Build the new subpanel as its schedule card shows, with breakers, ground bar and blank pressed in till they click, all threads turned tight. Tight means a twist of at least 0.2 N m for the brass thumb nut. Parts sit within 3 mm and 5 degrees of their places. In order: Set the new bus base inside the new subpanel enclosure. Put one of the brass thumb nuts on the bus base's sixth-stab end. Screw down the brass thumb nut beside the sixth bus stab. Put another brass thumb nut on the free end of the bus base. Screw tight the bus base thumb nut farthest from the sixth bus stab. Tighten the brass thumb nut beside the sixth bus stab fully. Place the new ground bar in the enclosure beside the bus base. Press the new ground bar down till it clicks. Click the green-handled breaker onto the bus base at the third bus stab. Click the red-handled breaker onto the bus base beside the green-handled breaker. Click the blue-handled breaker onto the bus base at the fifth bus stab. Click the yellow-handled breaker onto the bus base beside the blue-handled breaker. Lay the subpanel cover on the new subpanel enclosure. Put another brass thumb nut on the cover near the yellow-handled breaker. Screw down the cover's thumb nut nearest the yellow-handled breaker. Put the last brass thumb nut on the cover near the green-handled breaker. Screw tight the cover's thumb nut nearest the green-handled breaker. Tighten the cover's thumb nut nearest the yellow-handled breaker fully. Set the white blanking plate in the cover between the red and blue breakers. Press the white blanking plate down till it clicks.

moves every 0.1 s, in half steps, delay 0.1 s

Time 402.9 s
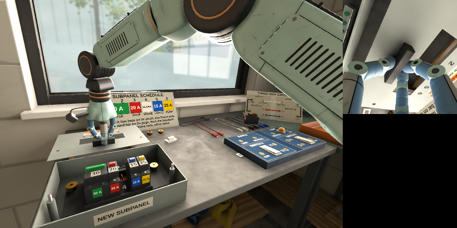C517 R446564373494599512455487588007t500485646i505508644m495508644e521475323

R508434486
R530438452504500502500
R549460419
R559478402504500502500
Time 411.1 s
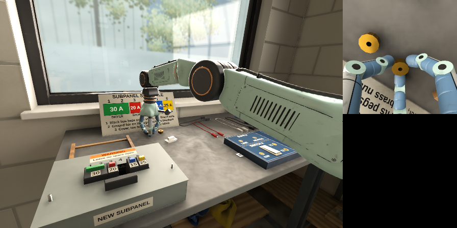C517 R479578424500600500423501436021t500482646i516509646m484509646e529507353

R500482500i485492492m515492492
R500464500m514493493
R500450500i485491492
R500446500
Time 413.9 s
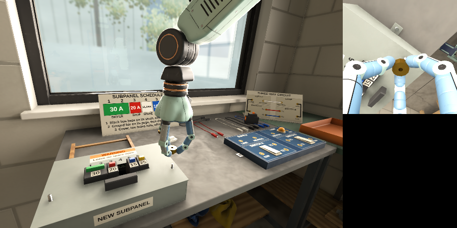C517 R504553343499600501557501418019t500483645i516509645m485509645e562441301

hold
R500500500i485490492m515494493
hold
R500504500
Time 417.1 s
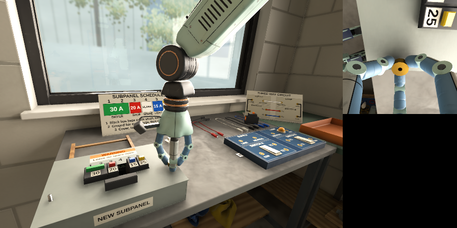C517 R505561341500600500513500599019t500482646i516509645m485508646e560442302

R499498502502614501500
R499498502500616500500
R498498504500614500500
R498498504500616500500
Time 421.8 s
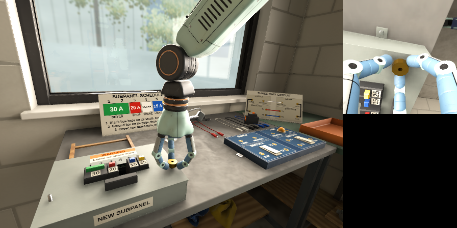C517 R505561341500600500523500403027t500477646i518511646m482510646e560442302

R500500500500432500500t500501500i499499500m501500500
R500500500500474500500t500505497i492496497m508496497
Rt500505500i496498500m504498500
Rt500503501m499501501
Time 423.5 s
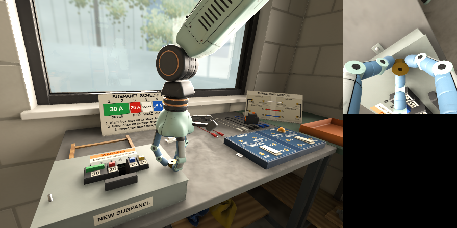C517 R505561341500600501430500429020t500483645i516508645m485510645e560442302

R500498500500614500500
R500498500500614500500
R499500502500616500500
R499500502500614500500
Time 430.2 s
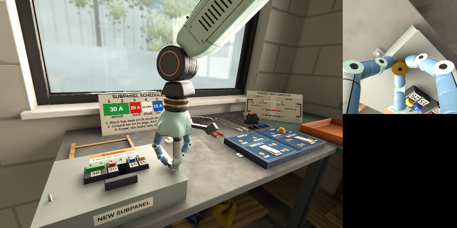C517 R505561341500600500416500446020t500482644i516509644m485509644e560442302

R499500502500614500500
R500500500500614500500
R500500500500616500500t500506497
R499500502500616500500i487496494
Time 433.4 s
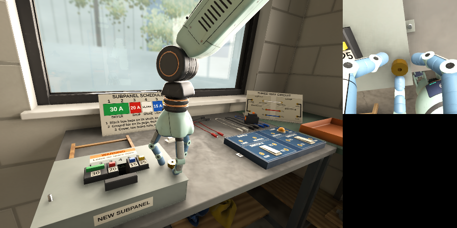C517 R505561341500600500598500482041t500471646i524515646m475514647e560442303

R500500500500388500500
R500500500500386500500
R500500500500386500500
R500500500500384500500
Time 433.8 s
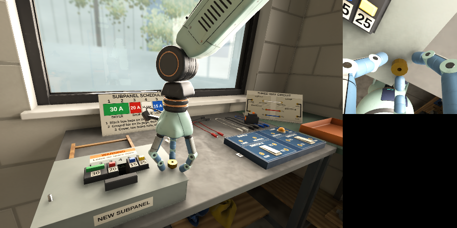C517 R505561341500600500581500558043t500470646i526514646m475515647e560442303

R500500500500386500500
R500500500500386500500
R500500500500386500500
R500500500500384500500
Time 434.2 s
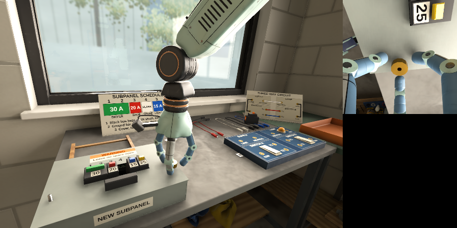C517 R505561341500600501508499600043t500470646i526514646m475515647e560442302

R500500500500384500500
R500500500498386499500
R499500502498386499500
R499500502500386500500
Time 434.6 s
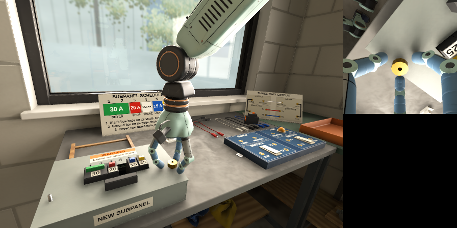C517 R505561341500600500429500570043t500470646i526514646m475515647e560442303

R500500500500384500500
R501500498500386500500
R500500500500386500500
R500500500500386500500t500505500i496498500m505497500
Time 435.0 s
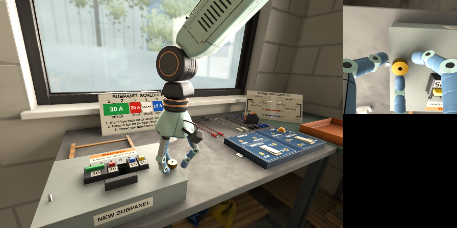C517 R505561341500600500400500492043t500470646i526514646m475515647e560442303

R500500500500384500500
R500500500500386500500t500505500i496498500
R500500500500386500500t500502499i497499499m503498499
R500500500500386500500t500506498i492496497m508495497
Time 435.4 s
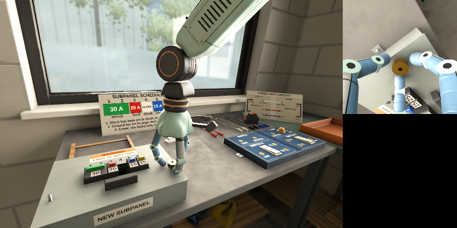C517 R505561341500600500442500419034t500475646i522513647m479512647e560442303

R500500500500386500500t500502500i497499499m503498499
R500500500500384500500t500505498i493496497m507496497
R500500500500386500500t500498501i503501502m497503501
R502500501500412500500t500502501i504501502m498503501
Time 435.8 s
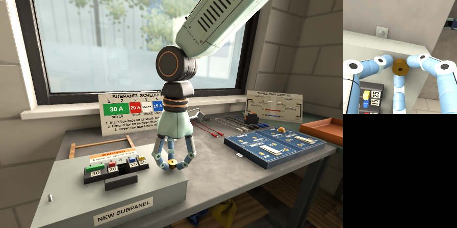C517 R504561341500600500524500403024t500479645i517511645m482509645e560442303

R502500501500456500500
R500500500t500503501
hold
Rt500504498i494496497m505497498
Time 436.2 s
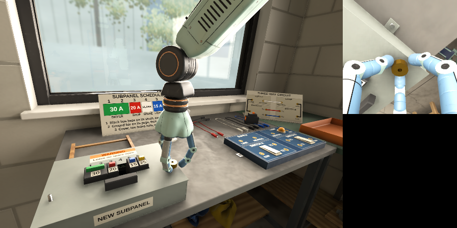C517 R505561341500600500561500421028t500481647i521512647m481511646e560442303

Rt500508496i487493495m512493495
Rt500512494i484491492m516491492
Ri488493494m513492493
R500498500500526500500t500509496i491495496m510494495
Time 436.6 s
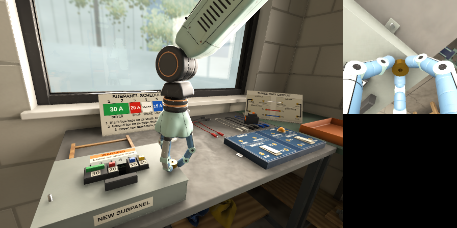C517 R505561341500600500560500420020t500483646i515509645m484509645e560443303

R500498500500572500500t500507497i494497497m508496496
R500498500500604500500i493497497
R500498500500614500500i492497496m508494496
R500500500500614500500t500509496i490496495m509492495
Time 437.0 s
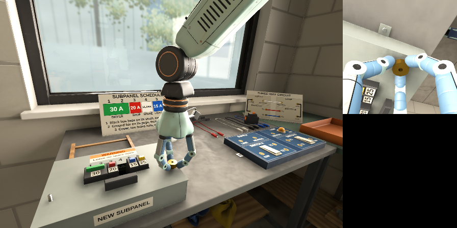C517 R505561341500600500519500402020t500483646i516508645m484510645e560443303

R500500500500614500500t500510495i488495494m510491494
R500498500500616500500t500511495i487495494m511491494
R500498500500616500500
R500498500500616500500
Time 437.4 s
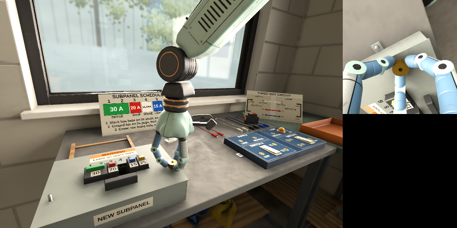C517 R505561341500600500438500422020t500483646i516508645m485510645e560442303

R498498499500616500500
R497500501500616500500
R499500502500616500500
R499498502500616500500
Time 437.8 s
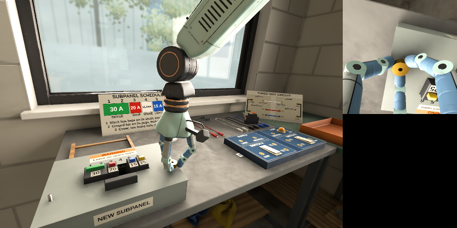C517 R505561341500600500400500496019t500483646i516508645m485509645e560442303

R499498502500614500500
R499500502500614500500m510491494
R499500502500614500500
R499498502500616500500
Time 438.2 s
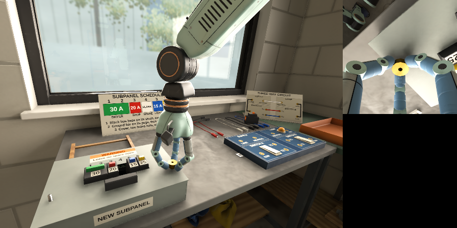C517 R505561341500600500432500574019t500482646i516508645m485509645e560442303

R499498502500616500500
R499500502500614500500
R501500503501616498500
R501498503501616498500
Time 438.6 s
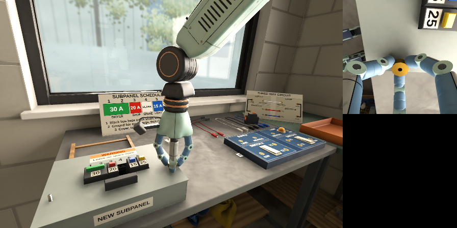C517 R505561341500600500512500599019t500482646i516508645m484508645e560442303

R501498503500614500500
R501500503502614501500
R501500503500614500500
R502498501500616500500
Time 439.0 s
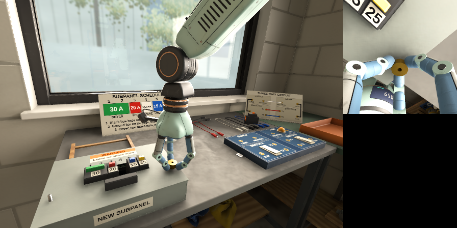C517 R504561341500600500583500555019t500482646i515508644m483508645e560442303

R502500501501614498500
R502500501501590498500i490494494
R500498500500542500500
hold
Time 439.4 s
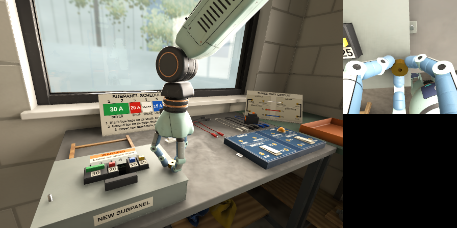C517 R505561341500600500598500479019t500482646i515508644m483508645e560443303

R502500501500502500500t500510495i492495496m509494495
Rt500508496i494497497m507495496
Ri494496497m508495496
Rt500504498i497498498m504497498
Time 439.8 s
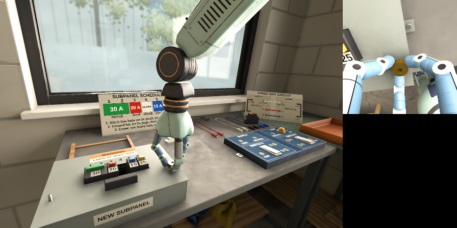C517 R505561341500600500597500474021t500481646i516508645m483509646e560443303

R500498500t500501500i499500500m501500500
Rt500498500i502501500m498501500
Rt500496500i503502500m497502500
Rt500493500i506504500m495503500
Ri505504501m495503500
Rm497503500
Ri502502501m499502501
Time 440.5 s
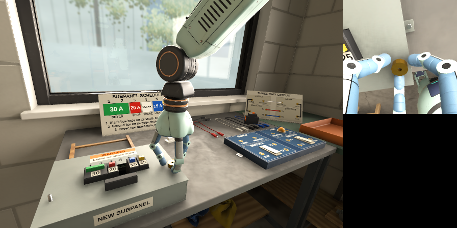C517 R505561341500600500597500474033t500475646i521511645m478511646e560442303

R500500500500474500500i501501501
R500500500500428500500
R500500500500396500500
R500500500500386500500
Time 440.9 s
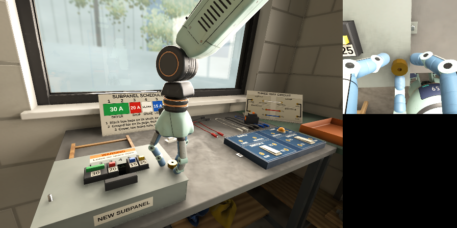C517 R505561341500600500600500499037t500474647i523513646m477513647e560442303

R500500500500386500500
R500500500500386500500
R500500500500384500500
R500500500500386500500
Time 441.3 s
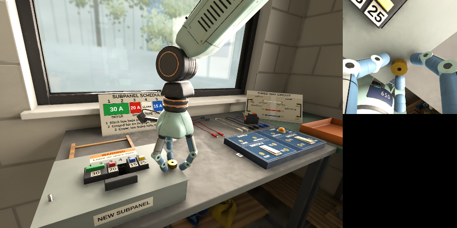C517 R505561341500600501566499575037t500474647i523513646m477513647e560442303

R500500500500384500500
R500500500500386500500
R500500500498384499500
R500500500498386499500
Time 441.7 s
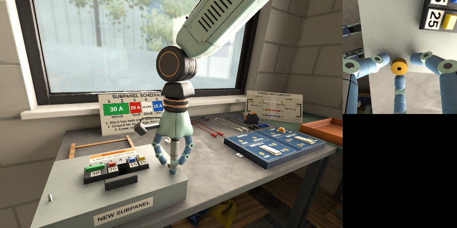C517 R505561341500600501486499599037t500474647i523513646m477513647e560442302

R500502500500388500500
R500500500500384500500
R500500500500384500500
R500500500500386500500
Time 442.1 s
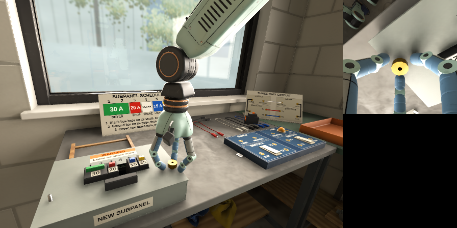C517 R505561341500600501415500553037t500474647i523513646m477513647e560442303

R500500500500386500500
R500500500500384500500
R500500500500384500500t500502499i498499499m502499499
R500500500500386500500t500506498i493496497m508496497
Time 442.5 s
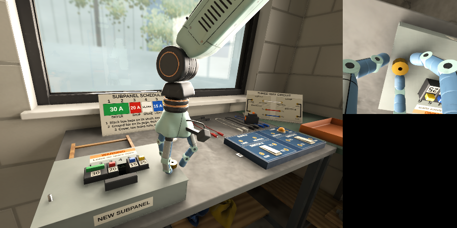C517 R505561341500600501404500471037t500474647i523513646m477513647e560442303

R500500500500384500500t500501499i498499499m502499499
R500500500500384500500t500505499i494496498m507496498
R500500500500386500500t500500502i501501502m499501502
R500500500500386500500t500502500i498499500m503498500
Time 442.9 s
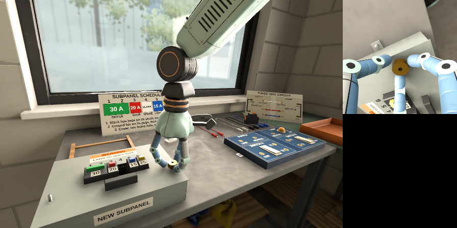C517 R505561341500600500460500408028t500477645i519511645m482511645e560442303

R500500500500386500500t500506497i492495496m508495496
R500500500500384500500t500499500i502501501m498501500
R500500500500410500500t500501502m498502502
R499500502500458500500t500499501i500499500m502500500
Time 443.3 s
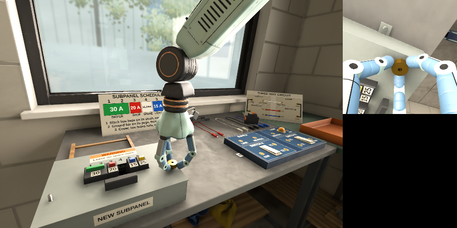C517 R505561341500600500544500410023t500481644i517510645m483509645e560443303

Rt500506497i491495496m510495496
Rt500511495i484491493m517490492
R502500501500500500500t500508497i488493495m513492494
R502498501t500505498i492495496m510494495
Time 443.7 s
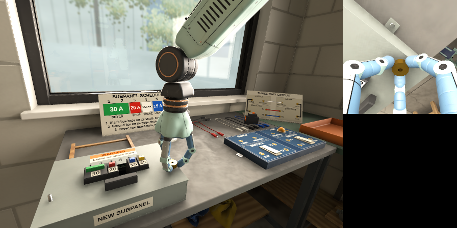C517 R504561341500600500560500420020t500482645i516509645m484509645e559443303

R500498500500526500500t500506498i491495496m511494495
R500500500500572500500t500507497i490495495m513494493
R500500500502604501500t500506497i491496496m511494494
R500500500500614500500t500507497i490496495m512493494
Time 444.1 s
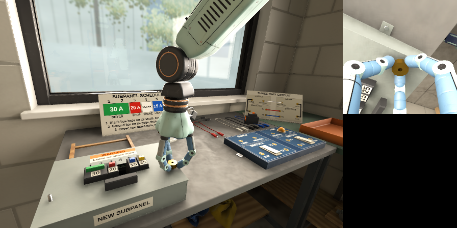C517 R505561341500600500529500404020t500482645i516508645m484509646e560443303

R500500500500614500500t500508496i488495494m513492493
R499500502500614500500t500509496i486495493m514491492
R500498500500616500500
R500498500500616500500
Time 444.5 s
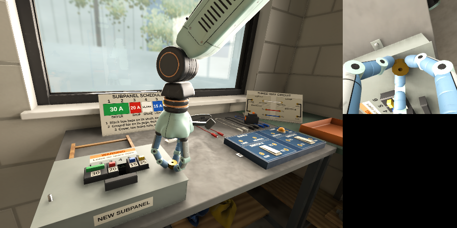C517 R505561341500600500447500415019t500482645i516508645m485509645e560442303

R499500502500616500500
R499500502500616500500
R500498500500614500500
R499500502500614500500
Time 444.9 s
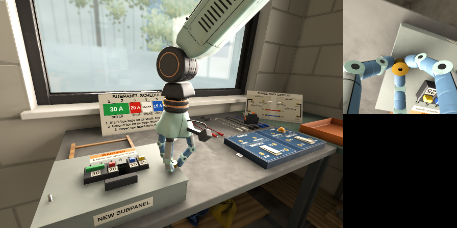C517 R505561341500600501401500486019t500482645i516508645m485509645e560442303

R499500502500616500500
R499498502500616500500
R499500502500616500500
R499500502500614500500
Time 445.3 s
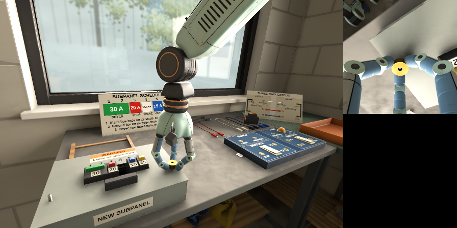C517 R505562341500600500425500566019t500482645i516508645m485508645e560443303

R499498502500590500500
R499498502500544500500
Ri485497493m512491493
hold
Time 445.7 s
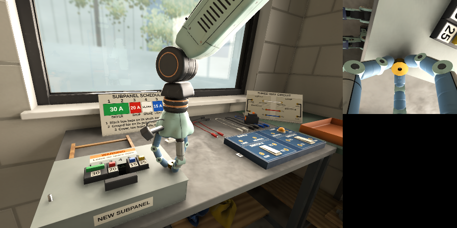C517 R505562341500600500468500595020t500481645i516507645m485508645e559443303

hold
R499500502502512501500t500516492i479492488m520489488
R499500502502524501500t500518491i477490486m523488485
R501498503500528500500
